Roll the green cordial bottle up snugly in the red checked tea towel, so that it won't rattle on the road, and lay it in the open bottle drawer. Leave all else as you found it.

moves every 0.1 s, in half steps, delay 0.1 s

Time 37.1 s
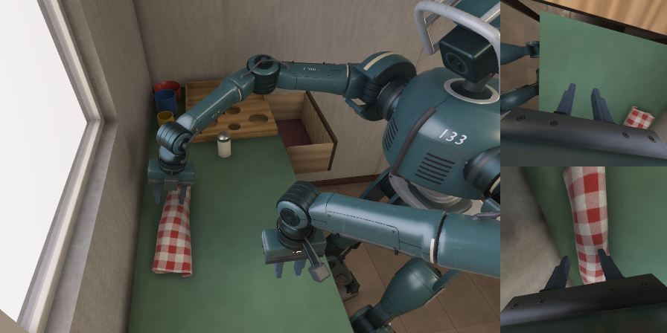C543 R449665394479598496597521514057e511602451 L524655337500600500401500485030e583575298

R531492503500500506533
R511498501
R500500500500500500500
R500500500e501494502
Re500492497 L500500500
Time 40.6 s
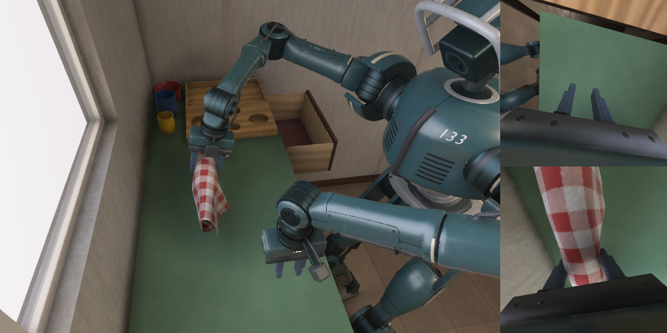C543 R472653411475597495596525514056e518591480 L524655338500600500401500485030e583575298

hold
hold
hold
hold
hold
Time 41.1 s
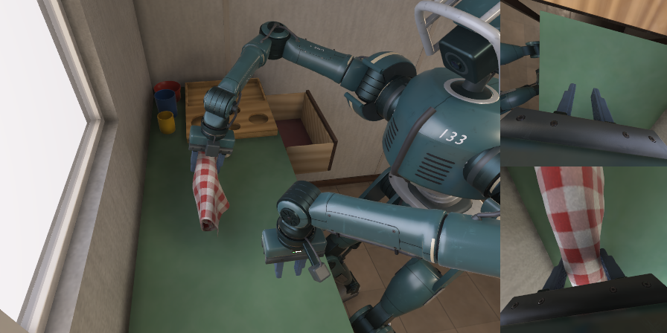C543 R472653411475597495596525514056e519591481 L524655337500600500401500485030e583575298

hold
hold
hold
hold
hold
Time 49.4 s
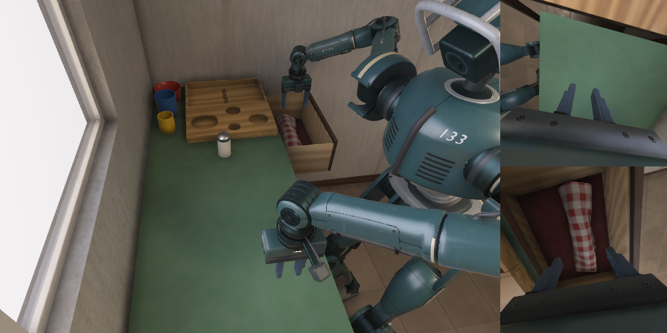C543 R549679540501600499599499517082e616597522 L524655337500600500401500485030e583575298

R512430474e530472483
R507460484
R503486495
R500498500
hold
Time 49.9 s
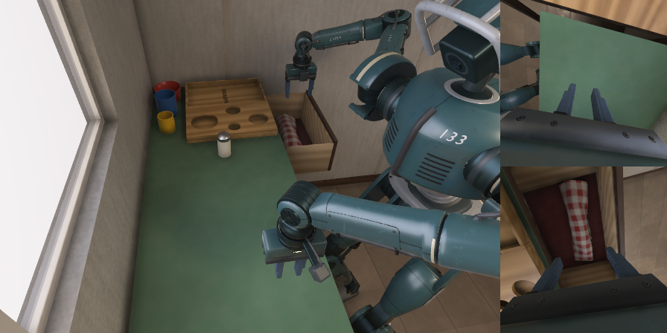C543 R551669537501600499599499517082e620593519 L524655337500600500401500485030e583575298

hold
hold
hold
hold
hold
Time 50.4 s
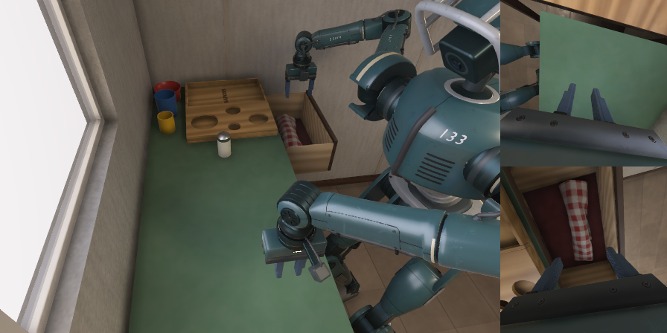C543 R551669537501600499599499517082e620593519 L524655337500600500401500485030e583575298

hold
hold
hold
hold
hold
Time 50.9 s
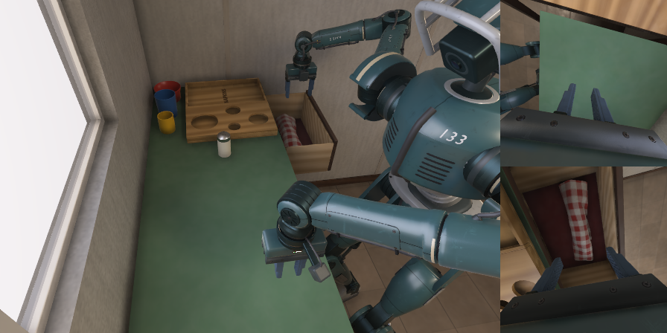C543 R551669537501600499599499517082e620593519 L524655337500600500401500485030e583575298

done
